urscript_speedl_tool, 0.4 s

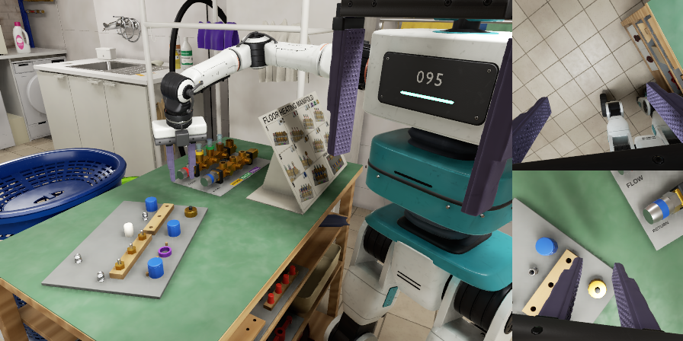R -202 414 902, -8 97 23, 94 -1 34, 40. L 125 121 288, 0 100 0, -55 0 83, 128. Base. Camera 1328, 0 41 91, 100 -1 0

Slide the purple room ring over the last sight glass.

speedl(in_tool([-0.222, -0.088, -0.017, -0.04, -0.27, 0.23]), a=5) # right
rq_move(175) # right
speedl(in_tool([0.000, 0.000, 0.000, 0.00, 0.00, 0.00]), a=5) # left
rq_move(0) # left
set_base([0.000, 0.000, 0.000])
